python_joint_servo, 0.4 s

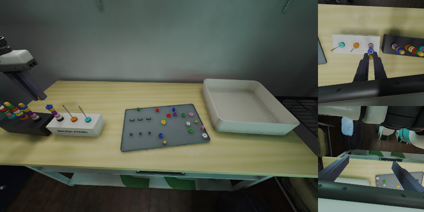R joints 157 70 -99 128 -34 115 -110, 201 -280 355, 0 0 -100, 0 100 0, 128. L joints 108 71 -92 77 92 -106 21, 452 518 214, 0 0 -100, -25 97 0, 13. Torso joints 331. Base. Camera 152 9 504, 71 8 -70, 11 -99 0
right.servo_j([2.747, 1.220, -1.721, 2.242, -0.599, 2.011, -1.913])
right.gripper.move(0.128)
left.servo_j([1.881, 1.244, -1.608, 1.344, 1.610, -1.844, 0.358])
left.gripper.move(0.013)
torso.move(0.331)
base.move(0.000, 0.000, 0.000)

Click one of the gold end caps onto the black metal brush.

left.servo_j([1.843, 1.256, -1.613, 1.364, 1.609, -1.801, 0.366])
left.gripper.move(0.000)
